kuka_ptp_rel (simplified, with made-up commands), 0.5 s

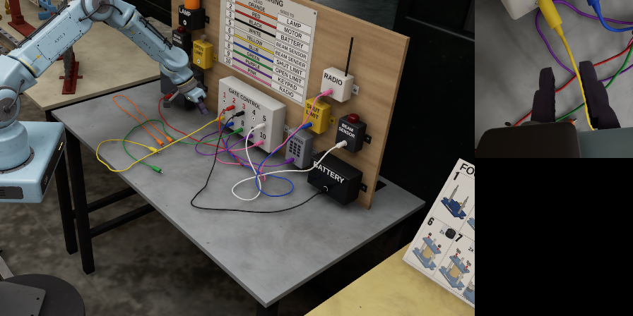R joints -54 59 -23 84 -26 27 30, 613 357 90, 51 -14 -85, 32 -88 34, 24. Torso joints 578. Base. Camera 623 -1336 1004, 6 84 -55, 100 -4 5

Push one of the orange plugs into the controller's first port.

PTP_REL {A1 -3.67, A2 0.32, A3 -4.02, A4 -1.76, A5 9.12, A6 16.51, A7 15.67}
